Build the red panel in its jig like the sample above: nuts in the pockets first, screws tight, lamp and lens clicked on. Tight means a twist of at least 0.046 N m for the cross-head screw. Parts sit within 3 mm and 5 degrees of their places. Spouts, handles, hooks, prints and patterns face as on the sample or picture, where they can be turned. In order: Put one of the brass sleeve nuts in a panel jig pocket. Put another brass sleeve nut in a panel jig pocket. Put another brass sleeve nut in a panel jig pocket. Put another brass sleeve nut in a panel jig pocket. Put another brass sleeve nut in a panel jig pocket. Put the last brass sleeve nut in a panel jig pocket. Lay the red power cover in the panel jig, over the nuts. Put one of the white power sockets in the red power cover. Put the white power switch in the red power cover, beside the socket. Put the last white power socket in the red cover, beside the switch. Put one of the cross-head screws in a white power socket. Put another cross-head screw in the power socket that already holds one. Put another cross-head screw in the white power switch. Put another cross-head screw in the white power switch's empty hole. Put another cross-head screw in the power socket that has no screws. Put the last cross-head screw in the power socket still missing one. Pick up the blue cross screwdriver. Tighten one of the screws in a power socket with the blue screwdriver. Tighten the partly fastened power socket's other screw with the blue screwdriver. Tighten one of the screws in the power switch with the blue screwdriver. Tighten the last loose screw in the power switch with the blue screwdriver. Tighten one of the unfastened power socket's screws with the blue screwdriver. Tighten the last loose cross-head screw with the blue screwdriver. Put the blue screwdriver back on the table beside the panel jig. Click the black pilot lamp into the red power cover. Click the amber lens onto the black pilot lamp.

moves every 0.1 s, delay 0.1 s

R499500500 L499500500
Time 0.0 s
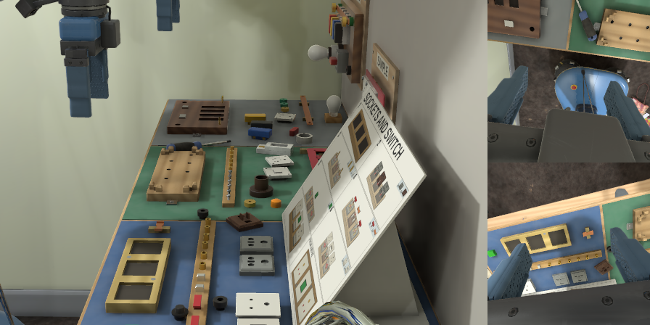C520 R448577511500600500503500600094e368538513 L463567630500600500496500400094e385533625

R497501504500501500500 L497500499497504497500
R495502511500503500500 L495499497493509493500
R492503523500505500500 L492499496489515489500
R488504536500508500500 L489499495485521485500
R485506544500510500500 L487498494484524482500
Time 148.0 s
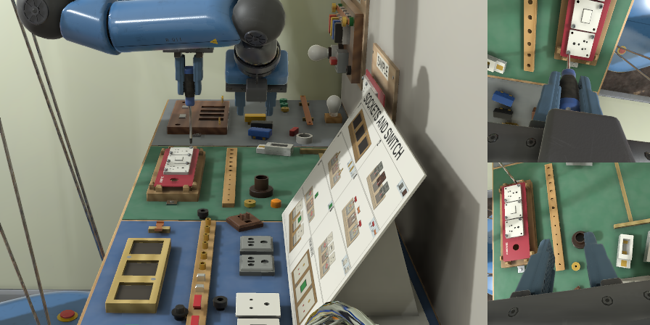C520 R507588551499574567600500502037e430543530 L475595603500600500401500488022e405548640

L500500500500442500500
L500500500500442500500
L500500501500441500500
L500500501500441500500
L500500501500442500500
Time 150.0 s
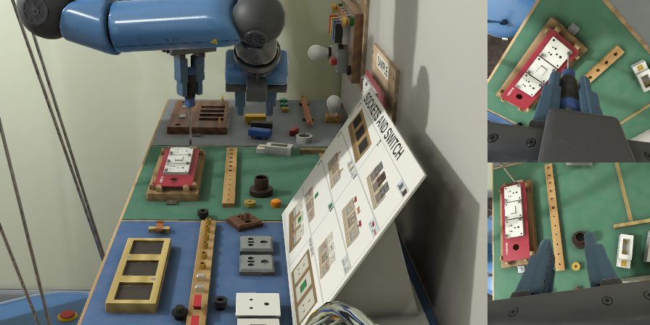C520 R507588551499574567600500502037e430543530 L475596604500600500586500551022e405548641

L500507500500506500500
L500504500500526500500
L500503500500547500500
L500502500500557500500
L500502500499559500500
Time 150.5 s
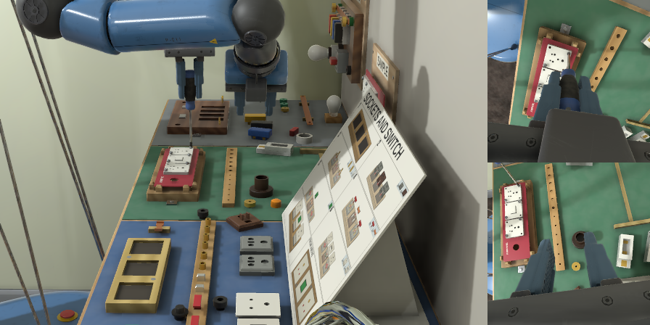C520 R507588551499574567600500502037e430543530 L475597604500600500600500504022e405548641

L500502500499559500500
L500502500500558500500
L500502499500558500500
L500502499500559500500
L500502499500559500500
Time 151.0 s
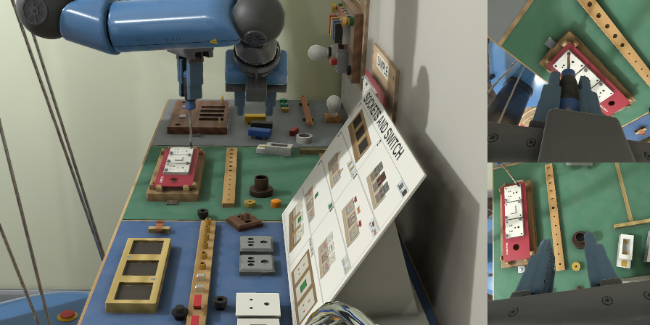C520 R507588551499574567600500502037e430543530 L475597604500600500547500412022e405548641

L500502500500559500500
L500502500500559500500
L500502499500559500500
L499502499500559500500
L499502500500559500500
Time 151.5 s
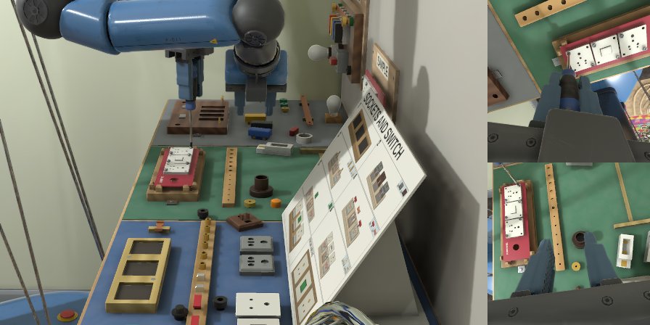C520 R507588551499574567600500502037e430543530 L476597603500600500441500419022e405548640

L499502500500558500500
L499502500500558500500
L499502500500559500500
L499502500500559500500
L499502500500559500500
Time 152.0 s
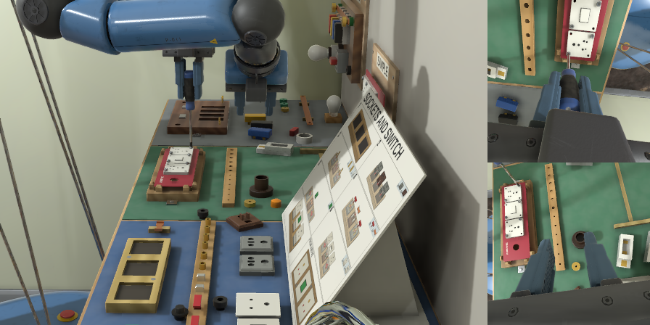C520 R507588551499574567600500502037e430543530 L475597603500600500402500517022e405548640

L499502500500559500500
L500502501499559500500
L500502501499554500500
L500501500500533500500
L500500500500507500500
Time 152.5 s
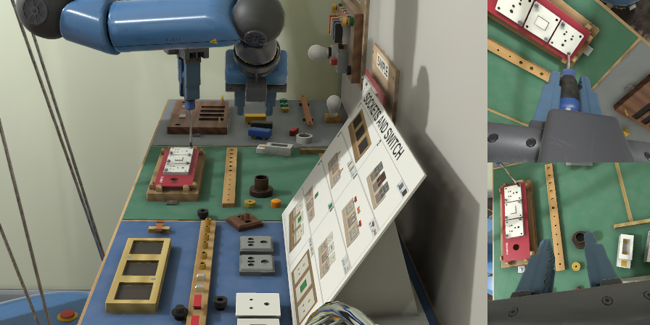C520 R507588551499574567600500502037e430543530 L475597604500600500464500593022e405548641

L500496500500477500500
L500493499500454500500
L500494499500445500500
L500498500500443500500
L500500500500442500500
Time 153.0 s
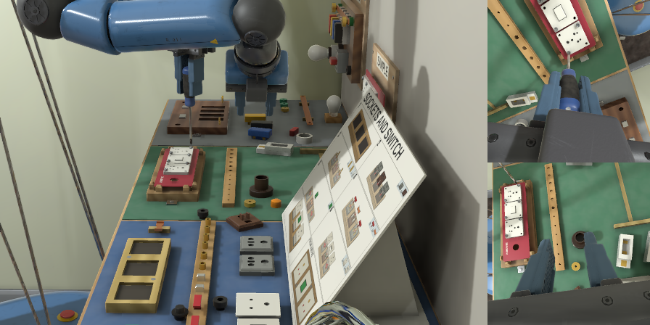C520 R507588551499574567600500502037e430543530 L475595603500600500415500552022e405548640

L501500500500442500500
L501500500500442500500
L500500500500441500500
L500500500500441500500
L500500500500442500500
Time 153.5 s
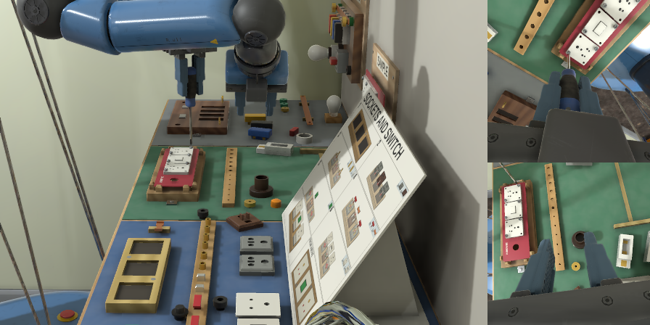C520 R508588551498574567600500502037e430543530 L475596603500600500416500446022e405548640

L500499501500442500500
L500499501500442500500
L500500501500442500500
L500500500500441500500
L500500500500441500500
